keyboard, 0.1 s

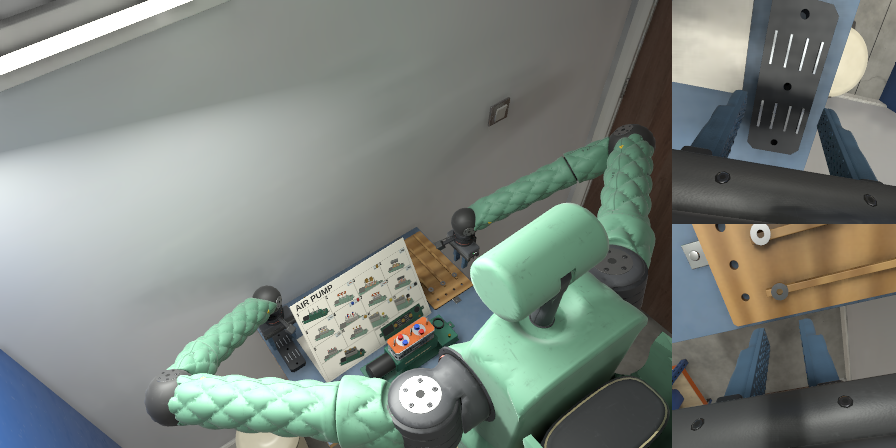R 268 1553 1101, 0 100 0, -53 0 84, 27. L -333 1580 850, 7 99 -12, -84 0 -54, 63. Base. Camera 1636, -8 76 64, 99 10 0

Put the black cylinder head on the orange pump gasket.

L> f11
